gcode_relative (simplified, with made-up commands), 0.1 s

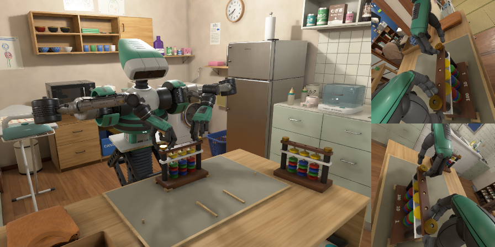R 434 -105 187, 0 -1 -100, 54 84 -1, 35, tips 15 21 124, 24 72 125, 6 72 126, -10 41 63, -22 40 57. L 436 76 187, -1 1 -100, -45 89 1, 35, tips 15 -22 124, 24 -73 125, 6 -72 125, -10 -41 64, -22 -40 56. Base. Camera 1298 -607 557, -78 56 -27, 59 81 -2

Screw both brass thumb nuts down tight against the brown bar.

T1 G91 G1 X0.1 Y-0.4 Z-0.2 A0.0 B0.0 C10.5 S35.6
T2 G91 G1 X0.5 Y-0.3 Z0.2 A0.1 B-0.2 C10.4 S35.3
